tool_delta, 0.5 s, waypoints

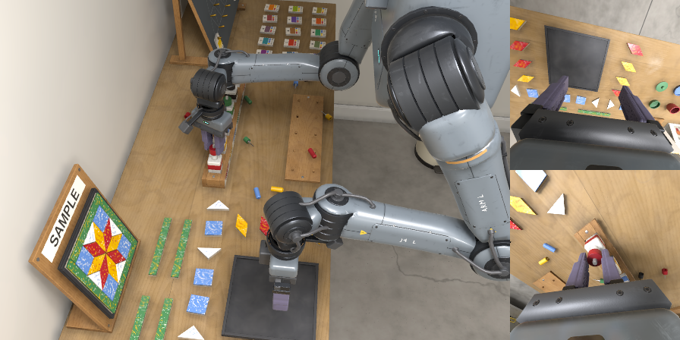R -106 1001 990, 0 100 0, -85 0 52, 27. L 58 910 529, 0 100 0, -11 0 -99, 94. Base. Camera 1119, 0 74 67, 100 0 0

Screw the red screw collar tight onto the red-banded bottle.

R501500510499501500473
